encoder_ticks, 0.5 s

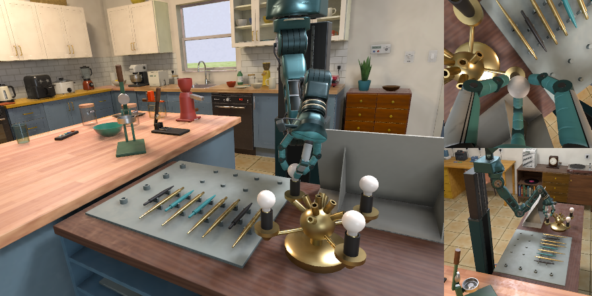R joints -28 25 119 -15 -103 171, 484 141 169, 10 -23 -97, -92 -39 0, 40, tips 0 -27 152, 26 15 153, -24 14 152. Torso joints 743. Base. Camera 1201 335 481, -82 -48 -31, -49 87 -6
1731,2329,3403,1881,872,3994,40,0,-27,152,26,15,153,-24,14,152,743,0,0,2048

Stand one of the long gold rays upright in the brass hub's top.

1719,2370,3418,1867,816,3987,58,0,-37,152,33,19,153,-31,18,152,743,0,0,2048
